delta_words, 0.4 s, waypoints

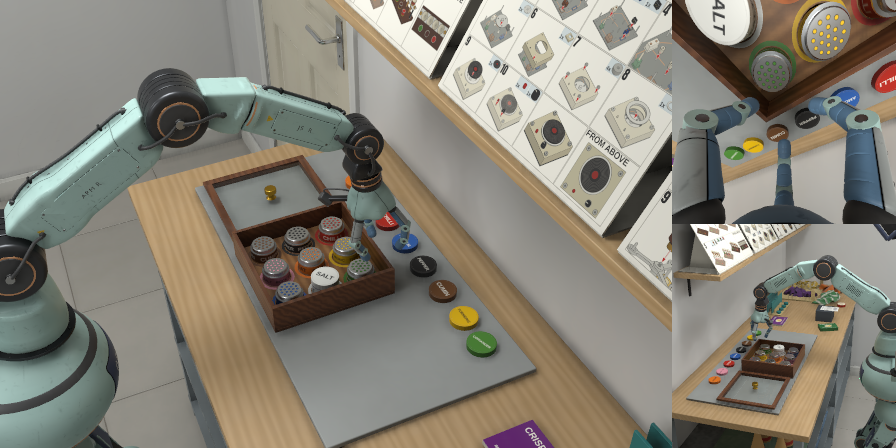R 35 1074 1280, 13 99 0, 66 -9 75, 64, tips 0 -40 146, 35 20 147, -34 20 147. Base. Camera 2052, -3 62 78, 100 5 0

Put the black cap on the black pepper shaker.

R right 86 down 4 away 31 tipnear 2 ccw 4 tipright 7 open 1t500500500i501500500m500500500 B500500500
